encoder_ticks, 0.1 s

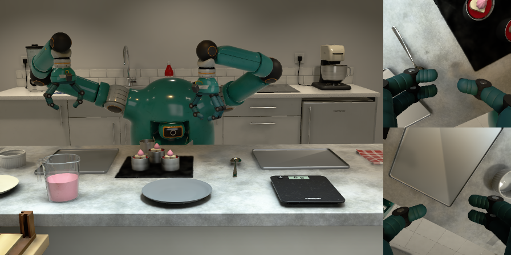R joints 153 102 -91 106 119 -113 96, 398 -362 191, 1 1 -100, 57 -82 0, 55, tips 0 -36 135, 12 36 135, -12 36 135. L joints 139 65 -79 92 -65 102 -65, 502 151 159, 1 -1 -100, -58 -82 0, 24, tips 0 22 129, 12 -20 131, -12 -20 131. Torso joints 373. Base. Camera 2003 127 448, -98 -2 -21, -2 100 -1
3789,3203,1015,3257,3403,762,3141,55,0,-36,135,12,36,135,-12,36,135,3625,2790,1148,3096,1313,3211,1308,24,0,22,129,12,-20,131,-12,-20,131,373,0,0,2048

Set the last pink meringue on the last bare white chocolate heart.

3789,3203,1015,3257,3402,762,3140,55,0,-36,135,12,36,135,-12,36,135,3616,2860,1161,3152,1322,3224,1299,24,0,21,129,12,-20,131,-12,-20,131,373,0,0,2048
